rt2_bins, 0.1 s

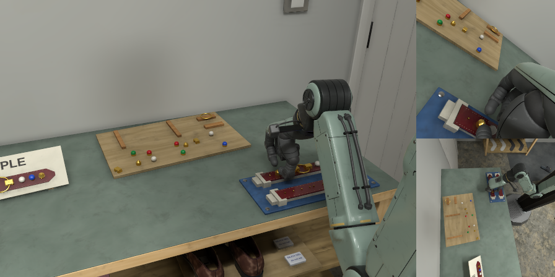R 492 -200 879, 0 0 -100, 91 -41 0, 8, tips 22 37 129, 24 75 131, 8 52 89, -13 48 79. Base. Camera -10 431 1393, 68 -56 -48, -64 -77 -1

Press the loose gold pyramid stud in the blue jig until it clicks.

0 124 129 129 128 128 128 237 128 128 128 128 128 128 128 128 128 128 128 128 128 128 128
